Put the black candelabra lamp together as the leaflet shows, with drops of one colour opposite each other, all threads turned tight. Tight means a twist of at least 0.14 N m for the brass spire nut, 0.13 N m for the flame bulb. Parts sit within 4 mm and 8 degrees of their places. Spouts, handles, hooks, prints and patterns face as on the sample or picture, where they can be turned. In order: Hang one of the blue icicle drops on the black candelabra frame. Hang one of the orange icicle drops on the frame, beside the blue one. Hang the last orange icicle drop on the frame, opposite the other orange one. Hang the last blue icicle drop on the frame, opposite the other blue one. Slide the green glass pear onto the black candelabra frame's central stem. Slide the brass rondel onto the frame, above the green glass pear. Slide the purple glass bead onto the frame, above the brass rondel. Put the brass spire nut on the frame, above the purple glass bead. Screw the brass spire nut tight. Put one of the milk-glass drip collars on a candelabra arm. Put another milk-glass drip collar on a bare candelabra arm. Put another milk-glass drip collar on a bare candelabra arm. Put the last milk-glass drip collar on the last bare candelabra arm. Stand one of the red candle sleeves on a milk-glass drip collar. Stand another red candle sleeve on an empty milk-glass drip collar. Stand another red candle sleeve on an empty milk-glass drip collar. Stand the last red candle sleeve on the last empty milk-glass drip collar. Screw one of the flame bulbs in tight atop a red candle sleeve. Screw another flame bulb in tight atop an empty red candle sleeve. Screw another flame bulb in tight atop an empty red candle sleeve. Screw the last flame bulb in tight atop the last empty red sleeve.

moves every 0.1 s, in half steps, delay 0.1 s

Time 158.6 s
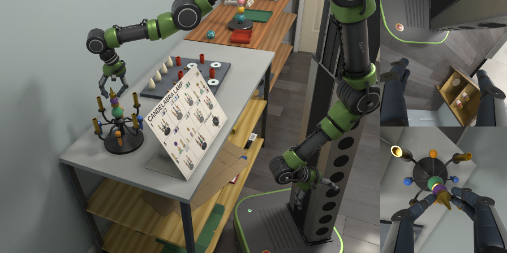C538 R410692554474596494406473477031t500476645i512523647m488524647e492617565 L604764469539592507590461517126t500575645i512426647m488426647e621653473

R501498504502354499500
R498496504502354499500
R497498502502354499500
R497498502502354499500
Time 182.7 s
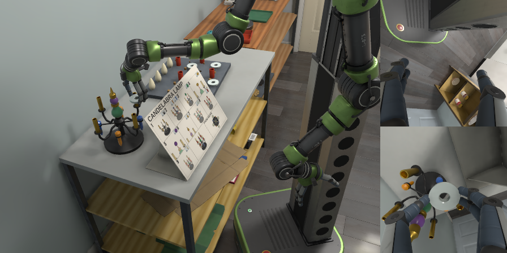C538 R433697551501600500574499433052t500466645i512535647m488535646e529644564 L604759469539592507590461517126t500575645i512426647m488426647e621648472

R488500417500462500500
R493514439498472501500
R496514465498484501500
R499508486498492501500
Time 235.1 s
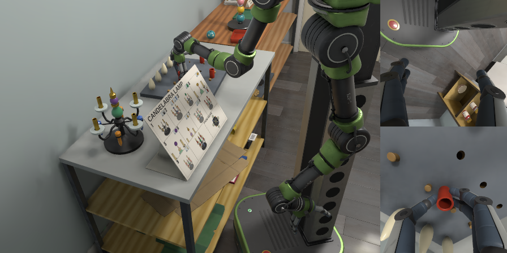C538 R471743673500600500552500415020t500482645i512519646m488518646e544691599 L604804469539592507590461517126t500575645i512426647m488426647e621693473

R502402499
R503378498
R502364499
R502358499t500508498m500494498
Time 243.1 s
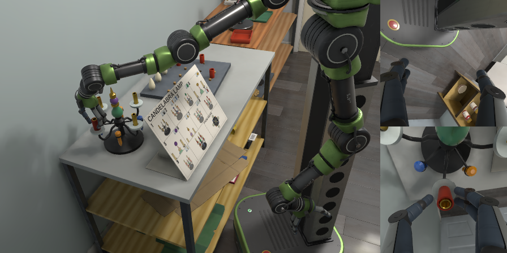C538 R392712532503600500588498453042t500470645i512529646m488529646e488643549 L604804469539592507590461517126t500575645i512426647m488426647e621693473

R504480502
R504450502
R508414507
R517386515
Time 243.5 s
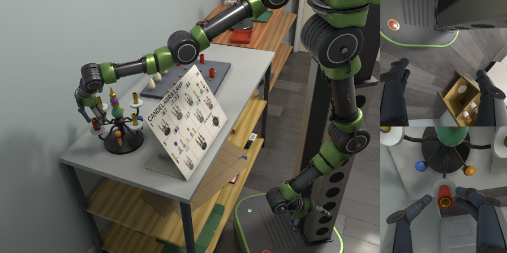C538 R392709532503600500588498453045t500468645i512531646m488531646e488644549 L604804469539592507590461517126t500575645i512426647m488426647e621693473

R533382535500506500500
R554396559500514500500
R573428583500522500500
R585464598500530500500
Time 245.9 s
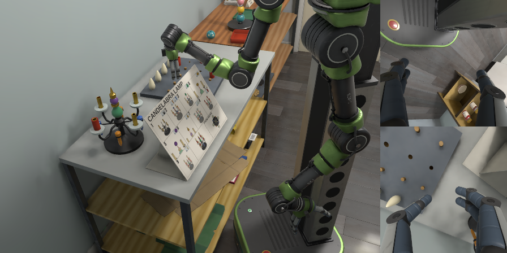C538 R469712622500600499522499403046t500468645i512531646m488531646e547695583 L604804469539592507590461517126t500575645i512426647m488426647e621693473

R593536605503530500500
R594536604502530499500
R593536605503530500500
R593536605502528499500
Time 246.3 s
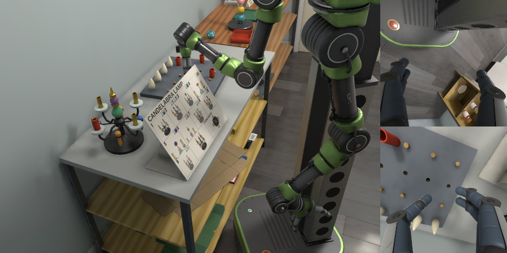C538 R486719642500600499504499400046t500468645i512531646m488531646e554697584 L604804469539592507590461517126t500575645i512426647m488426647e621693473

R593536605503528500500
R593536605503528500500
R589534600503528500500
R583532592502526499500
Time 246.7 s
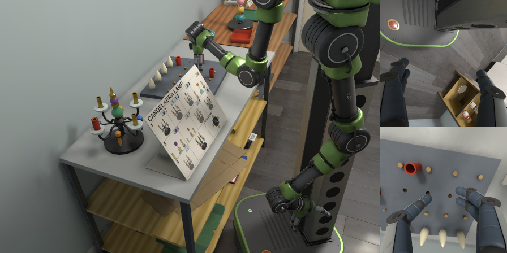C538 R501726660500600499487499401046t500468645i512531646m488531646e558697586 L604804469539592507590461517126t500575645i512426647m488426647e621693473

R568526576502522499500
R549518556502516499500
R530510532
R515504516
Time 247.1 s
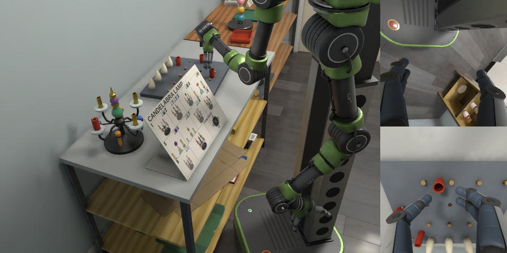C538 R512730673500600499475499403046t500468645i512531646m488531646e558696590 L604804469538592507590461517126t500575645i512426647m488426647e621693473

R507500505501502502500
hold
hold
hold
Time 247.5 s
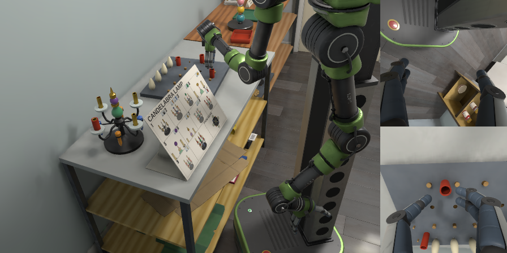C538 R515731676500600500472500404046t500468645i512531646m488531646e558696591 L604804469539592507590461517126t500575645i512426647m488426647e621693473

hold
hold
R499498496
hold
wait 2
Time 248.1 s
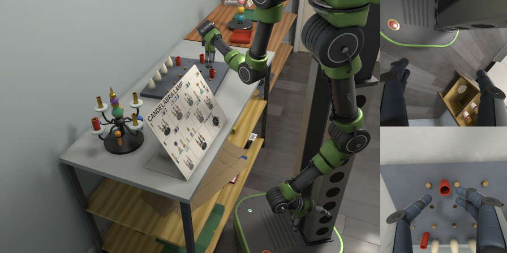C538 R515731676500600500472500404046t500468645i512531646m488531646e558696591 L604804469539592507590461517126t500575645i512426647m488426647e621693473

hold
R502520496t500504500i500495500m500496500
R503540495
R505556493499500498500t500504500i500495500m500496500
R505556496t500504500i500495500m500496500
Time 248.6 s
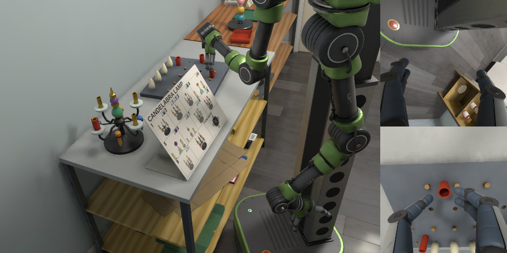C538 R515734675500600500472500404040t500471645i512528646m488528646e559696590 L604804469539592507590461517126t500575645i512426647m488426647e621693473

R503546498t500504500i500495500m500496500
R502532499t500504500i500495500m500496500
R502518499t500504500i500495500m500496500
Rt500504500i500495500m500496500
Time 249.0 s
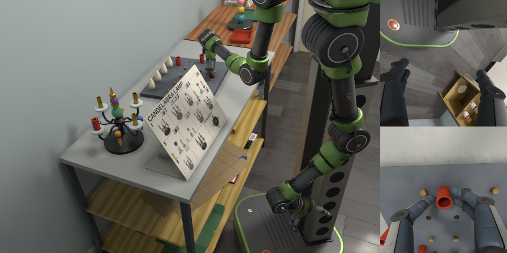C538 R515743675500600499472499404030t500476645i512522646m488523646e560697589 L604804469538592507590461517126t500575645i512426647m488426647e621693473

Rt500504500i500495500m500496500
Rt500504500i500495500m500496500
Rt500499500i500500501m500496500
Ri500501500m500496500
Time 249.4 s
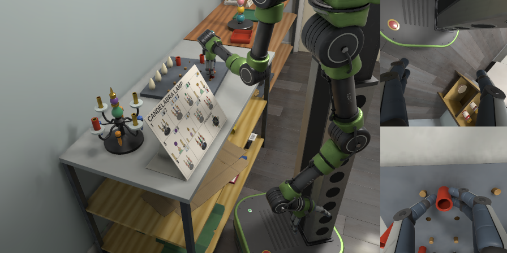C538 R515743675500600499472500404022t500479645i512518647m488519646e560697589 L604804469539592507590461517126t500575645i512426647m488426647e621693473

Rm500496500
Rt500502500i500497499m500500499
Rt500506498i500494498m500499499
Rt500506499i500495499
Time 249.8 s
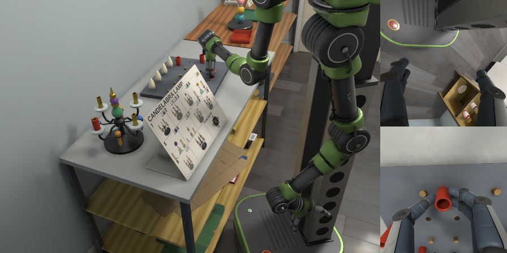C538 R515743675500600499472500404022t500478645i512517647m488517646e560697589 L604804469539592507590461517126t500575645i512426647m488426647e621693473

Rm500498500
Rt500505499i500495499m500497500
Rt500506498i500494498m500496499
Rm500495498
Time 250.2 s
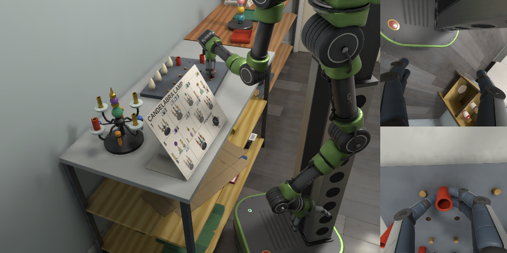C538 R515743675500600499472500404020t500480645i512517647m488517646e560697589 L604804469538592507590461517126t500575645i512426647m488426647e621693473

Rt500506498i500493498
Rt500506498
Rm500495499
Rt500507498i500493498
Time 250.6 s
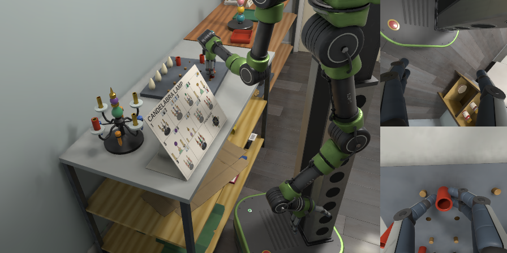C538 R515743675500600499472500404020t500480645i512517647m488517646e560697589 L604804469539592507590461517126t500575645i512426647m488426647e621693473

R500494500
R500470497i500492498
R500438497
R498404494t500508498i500492497m500494498
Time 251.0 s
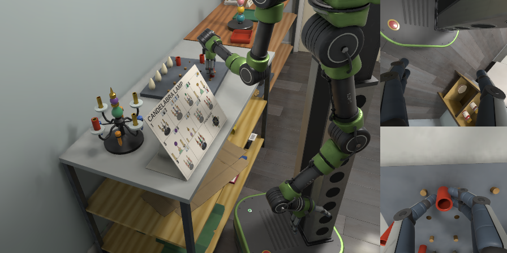C538 R515741675500600500472500404020t500480645i512516647m488517646e560697589 L604804469539592507590461517126t500575645i512426647m488426647e621693473

R494380489
R488370479
R483368465500500500500t500509497i500492497
R473374450500498500500
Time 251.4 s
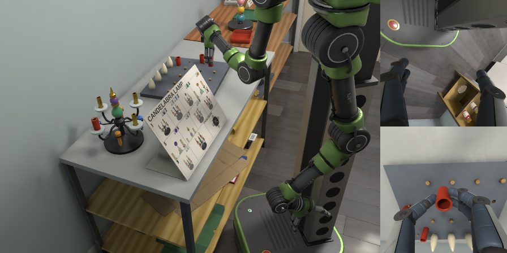C538 R514722673500600500472500404019t500480645i512516647m488516646e558696591 L604804469539592507590461517126t500575645i512426647m488426647e621693473

R465384436500494500500
R455400421499482498500
R447416407499470498500
R440434395499460498500
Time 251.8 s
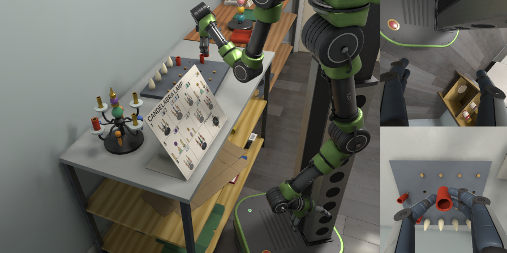C538 R507703663500600500478500403019t500480645i512516647m488516646e553695593 L604804469539592507590461517126t500575645i512426647m488426647e621693473

R435450388499458498500
R432468385499460498500
R432482381499462498500
R432492381498464501500
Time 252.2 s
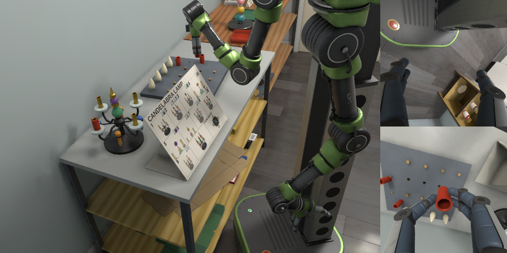C538 R496695644501600501501501400019t500480645i512516647m488516646e550695589 L604804469539592507590461517126t500575645i512426647m488426647e621693473

R430498379498466501500
R430500379498466501500
R429500380497466500500
R429500380497466500500
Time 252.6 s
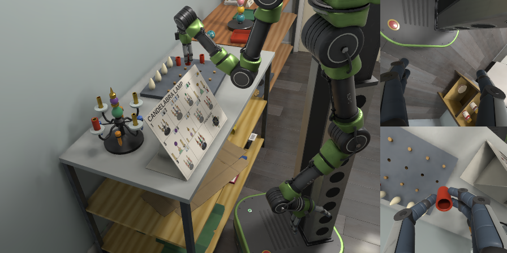C538 R484695624501600501521501402019t500480645i512516647m488516646e549695584 L604804469539592507590461517126t500575645i512426647m488426647e621693473

R429500380499466498500
R430500379500466500500
R430500379498466501500
R432500381498468501500
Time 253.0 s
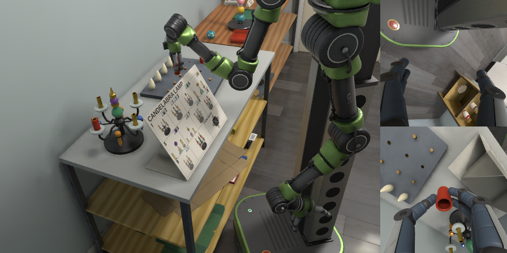C538 R474695607502600501537500407019t500480645i512516647m488516646e544695579 L604804469539592507590461517126t500575645i512426647m488426647e621693473

R432500381498468501500
R432500381498466501500
R430500382497466500500
R429500380497466500500
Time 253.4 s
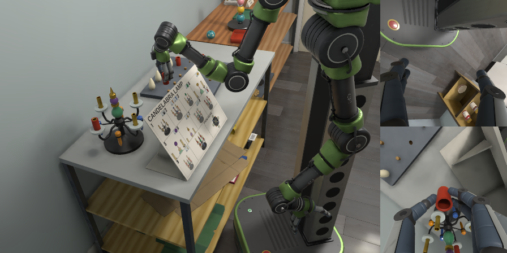C538 R460696585502600501556500417019t500480645i512516647m488516646e538693574 L604804469539592507590461517126t500575645i512426647m488426647e621693473

R430500379500466500500
R432500381500466500500
R432500381498466501500
R432498381498468501500
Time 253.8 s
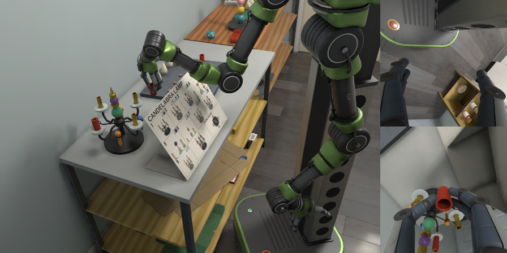C538 R450696567503600502570499428019t500480645i512516647m488516646e530689567 L604804469539592507590461517126t500575645i512426647m488426647e621693473

R432498381498468501500
R435498388498468501500
R441500399498470501500
R455500421498478501500
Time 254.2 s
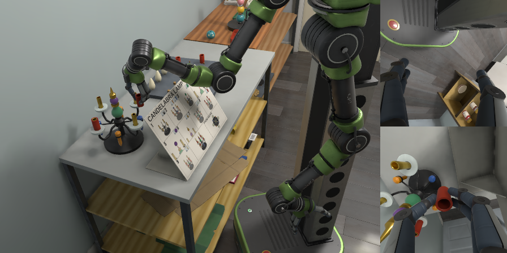C538 R437696545503600502583499445019t500480645i512516647m488516646e522684559 L604804469539592507590461517126t500575645i512426647m488426647e621693473

R469500445498484501500
R485498471
hold
hold
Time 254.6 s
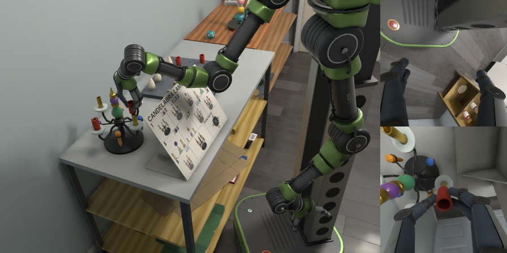C538 R431696536502600502588499452019t500480645i512516647m488516646e517680555 L604804469539592507590461517126t500575645i512426647m488426647e621693473

hold
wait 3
R502500503
hold
hold
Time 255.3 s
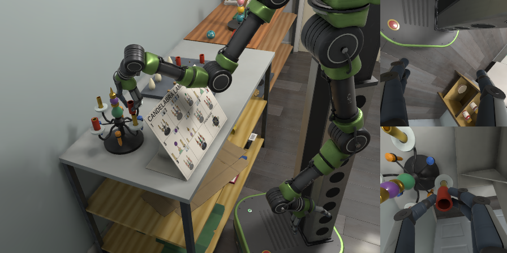C538 R431696536502600502588499452019t500480645i512516647m488516646e517680554 L604804469539592507590461517126t500575645i512426647m488426647e621693473

hold
R502506503499500498500
R504514502497500500500
R504518502
R503520500
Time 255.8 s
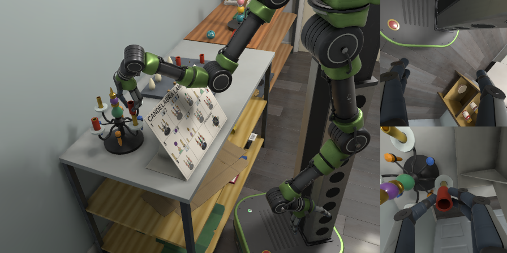C538 R431697536503600501588498452019t500480645i512516647m488516646e517680555 L604804469539592507590461517126t500575645i512426647m488426647e621693473

R503528500
R503538500
R503550500
R503556500
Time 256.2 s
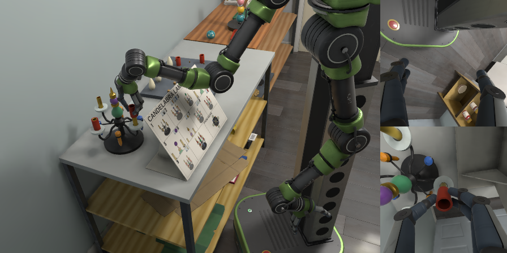C538 R431702536502600500588498452019t500480645i512516647m488516646e519681556 L604804469539592507590461517126t500575645i512426647m488426647e621693473

R503550500
R501536502
R501520502
hold
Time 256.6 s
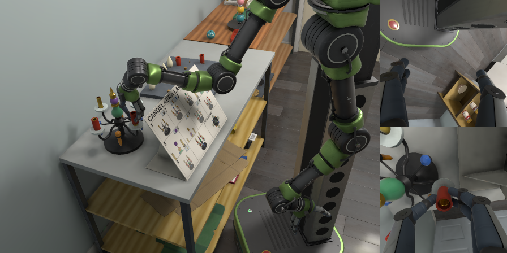C538 R431710536502600500588498452019t500480645i512516647m488516646e522683557 L604804469539592507590461517126t500575645i512426647m488426647e621693473

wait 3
Rt500504499i500495499m500497499
Rt500499500i500499500m500499500
Rt500498500i500502500m500502500
Rt500497500i500503500m500503500
Rt500497500i500504500m500504500
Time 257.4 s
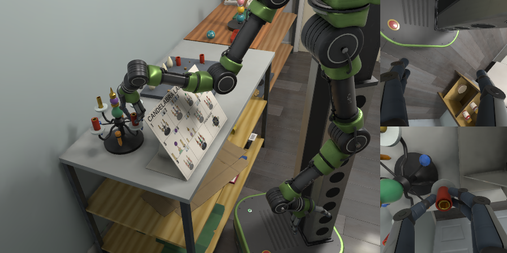C538 R432712536502600500588498452022t500478645i512517647m488517646e522683557 L604804469539592507590461517126t500575645i512426647m488426647e621693473

Rt500493500i500510500m500509500
Rt500491500i500512499m500511500
Rt500493500
Ri500505500m500506500
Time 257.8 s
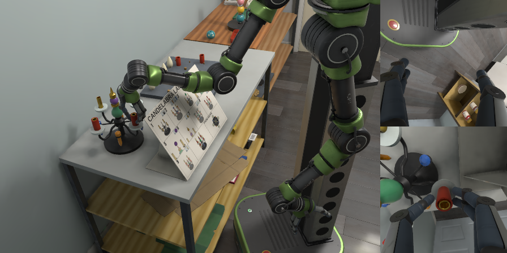C538 R431712536502600500588498452037t500472645i512526647m488525646e522683557 L604804469539592507590461517126t500575645i512426647m488426647e621693473

hold
R503482500
R504452505
R511436527500506500500
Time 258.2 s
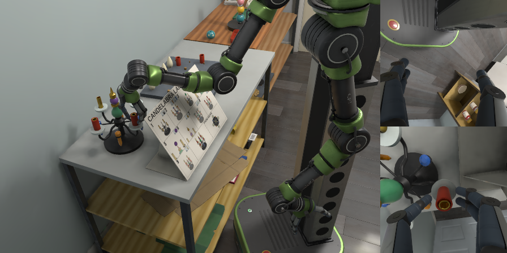C538 R432711536502600500588498452046t500468645i512531647m488531646e522683557 L604804469539592507590461517126t500575645i512426647m488426647e621693473

R526446566500516500500
R541470600500524500500
R550492621500530500500
R553504629502532499500
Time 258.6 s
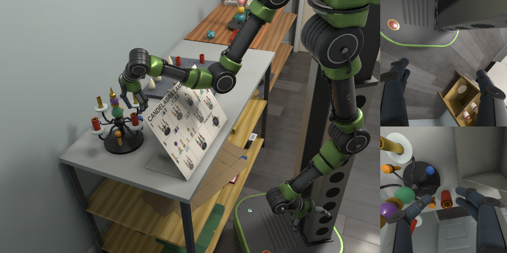C538 R435703545502600500584498446046t500468645i512531647m488531646e522684559 L604804468539592507590461517126t500575645i512426647m488426647e621693473

R553510632502532499500
R553510632502532499500
R551510630500532500500
R553510629500534500500
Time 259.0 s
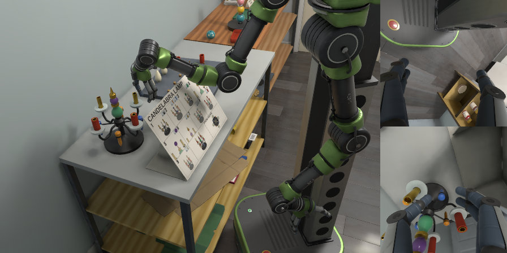C538 R442704564502600500575498434046t500468645i512531647m488531646e529689568 L604804469539592507590461517126t500575645i512426647m488426647e621693473

R554510630502534499500
R554510630503532500500
R553510632503532500500
R551510630503532500500
